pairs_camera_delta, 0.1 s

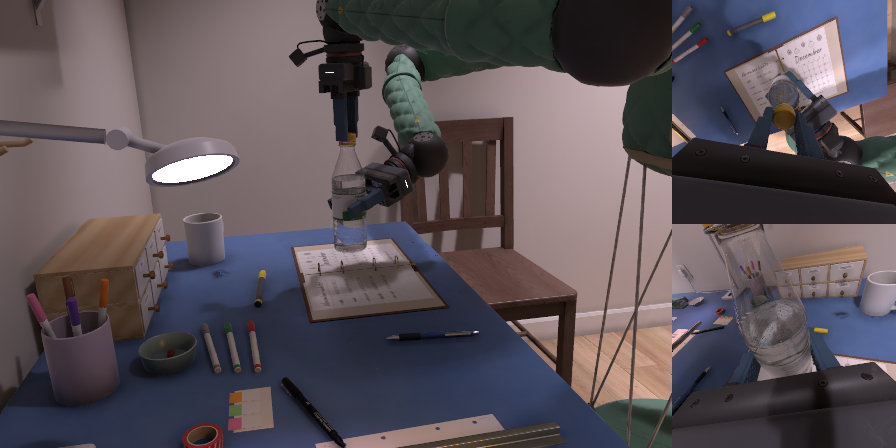R 16 -33 1037, -78 50 -37, -53 -22 82, 58. L 19 -163 1004, 4 96 28, 45 -27 85, 30. Camera 409, -4 -96 -29

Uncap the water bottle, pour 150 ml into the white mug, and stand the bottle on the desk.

R: position x=+0 y=-1 z=+0 rotation rx=+0.1 ry=+0.8 rz=+0.2 grip=-10 | L: position x=+1 y=+0 z=+0 rotation rx=-1.2 ry=-25.3 rz=-7.7 grip=-30
